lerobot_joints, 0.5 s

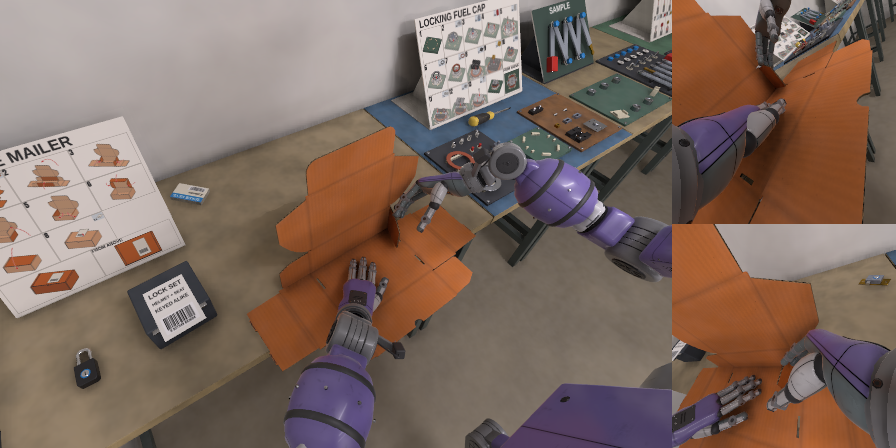R joints 41 34 -19 98 68 -65 43, 501 -111 918, -20 78 -59, 95 2 -31, 61, tips 15 15 128, 21 86 128, 3 96 126, -12 97 121. L joints 44 43 -58 106 29 -33 15, 439 64 786, 16 -14 -98, -70 68 -22, 30, tips 55 -104 74, 27 -143 97, 4 -154 101, -18 -145 98. Torso joints 469. Base. Camera 183 341 1520, 51 -39 -77, -57 -82 3
{"right_j1.pos": 41.3, "right_j2.pos": 34.0, "right_j3.pos": -19.0, "right_j4.pos": 98.4, "right_j5.pos": 68.4, "right_j6.pos": -65.5, "right_j7.pos": 43.2, "right_grip.pos": 64, "right_thumb_x.pos": 15.4, "right_thumb_y.pos": 15.0, "right_thumb_z.pos": 128.0, "right_index_x.pos": 20.6, "right_index_y.pos": 86.4, "right_index_z.pos": 127.8, "right_middle_x.pos": 3.5, "right_middle_y.pos": 96.4, "right_middle_z.pos": 126.3, "right_ring_x.pos": -12.0, "right_ring_y.pos": 97.0, "right_ring_z.pos": 121.3, "left_j1.pos": 43.7, "left_j2.pos": 42.8, "left_j3.pos": -58.4, "left_j4.pos": 105.8, "left_j5.pos": 28.9, "left_j6.pos": -33.5, "left_j7.pos": 15.2, "left_grip.pos": 31, "left_thumb_x.pos": 55.2, "left_thumb_y.pos": -103.6, "left_thumb_z.pos": 74.4, "left_index_x.pos": 26.7, "left_index_y.pos": -143.1, "left_index_z.pos": 97.0, "left_middle_x.pos": 4.1, "left_middle_y.pos": -154.1, "left_middle_z.pos": 101.0, "left_ring_x.pos": -17.8, "left_ring_y.pos": -144.5, "left_ring_z.pos": 97.7, "t1.pos": 469.1, "forward.pos": 0.0, "left.pos": 0.0, "turn_left.pos": 0.0}

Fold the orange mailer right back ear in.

{"right_j1.pos": 46.6, "right_j2.pos": 26.5, "right_j3.pos": -24.3, "right_j4.pos": 91.5, "right_j5.pos": 62.8, "right_j6.pos": -63.6, "right_j7.pos": 44.1, "right_grip.pos": 46, "right_thumb_x.pos": 15.4, "right_thumb_y.pos": 24.5, "right_thumb_z.pos": 125.6, "right_index_x.pos": 20.9, "right_index_y.pos": 77.4, "right_index_z.pos": 125.8, "right_middle_x.pos": 3.9, "right_middle_y.pos": 88.9, "right_middle_z.pos": 125.9, "right_ring_x.pos": -12.2, "right_ring_y.pos": 90.0, "right_ring_z.pos": 121.3, "left_j1.pos": 45.3, "left_j2.pos": 42.0, "left_j3.pos": -60.1, "left_j4.pos": 104.5, "left_j5.pos": 30.8, "left_j6.pos": -37.4, "left_j7.pos": 14.6, "left_grip.pos": 16, "left_thumb_x.pos": 55.3, "left_thumb_y.pos": -103.6, "left_thumb_z.pos": 74.4, "left_index_x.pos": 27.5, "left_index_y.pos": -140.0, "left_index_z.pos": 101.0, "left_middle_x.pos": 5.2, "left_middle_y.pos": -130.8, "left_middle_z.pos": 121.2, "left_ring_x.pos": -17.4, "left_ring_y.pos": -142.9, "left_ring_z.pos": 99.5, "t1.pos": 468.4, "forward.pos": 0.0, "left.pos": 0.2, "turn_left.pos": 0.0}
